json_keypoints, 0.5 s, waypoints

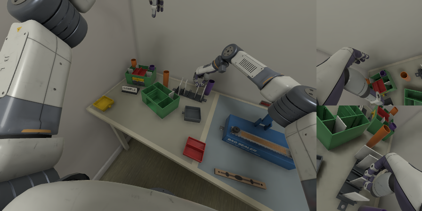R 713 -89 104, -1 -4 -100, 27 96 -4, 0, tips 15 38 123, 23 51 125, 7 52 124, -10 40 62, -21 40 56. L 719 167 439, 0 0 -100, -100 0 0, 96, tips 15 12 123, 21 -106 124, 4 -106 125, -13 -107 122, -28 -104 102. Base. Head 14 49. Camera 126 19 534, 64 16 -75, 24 -97 0
{"right": {"points": [714.0, -85.1, 223.5, 709.9, -99.0, 104.0, 715.4, -79.8, 103.2], "thumb": [15.2, 37.6, 123.4], "index": [23.1, 51.1, 125.2], "middle": [6.7, 51.9, 123.8], "ring": [-9.6, 40.4, 62.3], "little": [-20.9, 40.0, 56.1]}, "left": {"points": [719.4, 167.4, 558.7, 661.4, 167.3, 438.8, 777.4, 167.4, 438.7], "thumb": [15.1, 12.0, 123.1], "index": [21.1, -105.7, 124.2], "middle": [4.0, -106.2, 125.3], "ring": [-12.5, -106.9, 121.5], "little": [-28.1, -104.4, 102.2]}, "base": [0.0, 0.0, 0.000], "head": [0.240, 0.851]}

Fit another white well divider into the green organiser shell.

{"right": {"points": [712.8, -79.1, 276.7, 708.7, -93.0, 157.1, 714.2, -73.8, 156.4], "thumb": [16.4, 49.4, 119.4], "index": [21.2, 43.2, 122.1], "middle": [6.2, 48.8, 122.1], "ring": [-9.5, 41.3, 56.8], "little": [-21.2, 41.0, 52.3]}, "base": [-0.1, -0.2, 0.000], "head": [0.238, 0.851]}
